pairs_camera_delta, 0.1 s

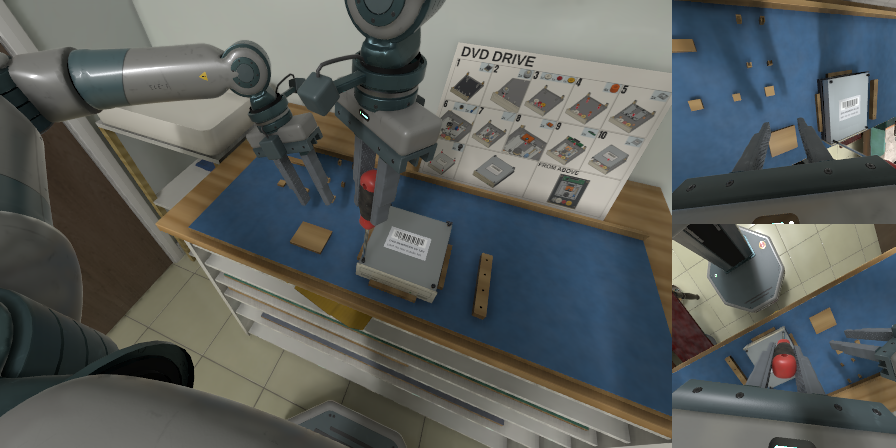R 51 -26 431, 0 64 77, -50 -66 55, 32. L -42 -55 607, 37 71 60, 84 3 -55, 50. Camera 510, 0 -64 -77

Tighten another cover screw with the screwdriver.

R: position x=-1 y=-4 z=-2 rotation rx=+0.4 ry=-2.9 rz=-3.5 grip=-10 | L: position x=+0 y=+0 z=+0
